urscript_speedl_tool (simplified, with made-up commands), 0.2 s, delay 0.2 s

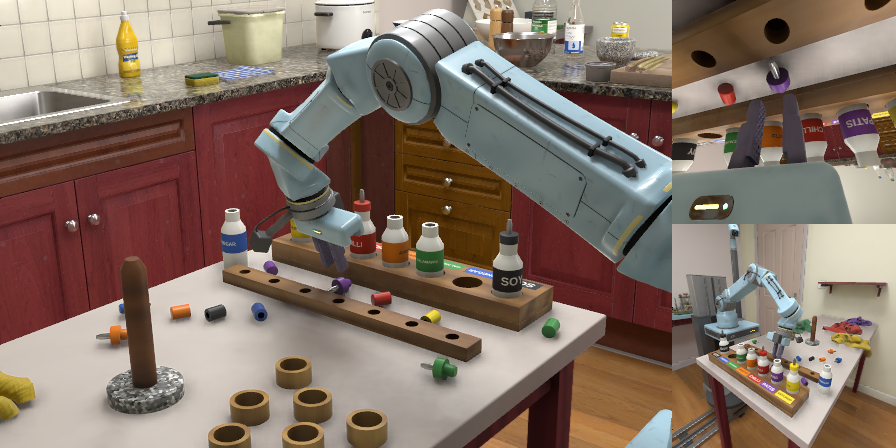R -22 446 1209, 24 95 23, -68 0 73, 19. Camera 506, -1 31 95, 100 3 0

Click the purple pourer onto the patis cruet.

speedl(in_tool([0.000, 0.000, 0.000, 0.00, 0.00, 0.00]), a=5)
rq_move(187)
